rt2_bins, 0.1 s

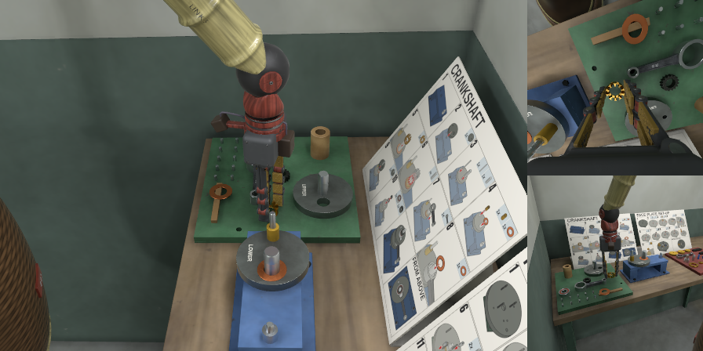R 625 1 53, -1 0 -100, 57 82 0, 36. Camera 418 -713 743, 21 74 -64, 95 -31 -4

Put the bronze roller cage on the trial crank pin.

0 126 123 141 128 128 130 206
